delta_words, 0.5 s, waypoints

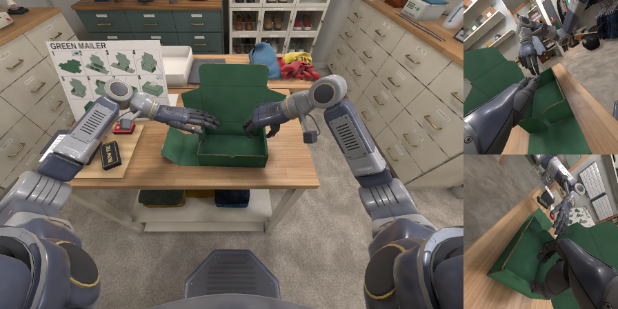R 92 431 394, -5 97 26, -99 -8 9, 45, tips 15 16 125, 23 77 126, 6 77 125, -10 41 65, -21 39 58. L -139 453 395, 32 94 -9, -95 31 -10, 29, tips 55 -104 75, 27 -143 97, 4 -153 102, -18 -145 97, -40 -123 85. Base. Head 0 54. Camera 542, 0 81 58, 100 0 0

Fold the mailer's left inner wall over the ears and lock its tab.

R left 46 down 80 near 9 tipnear 14 tipright 3t500500500i500501500m500500500r500499501l500500501 L left 69 up 70 near 4 tipaway 6 ccw 7 tipright 3 open 1t500500500i500499500m500500500r500501501l500500500 B500500500 E499500
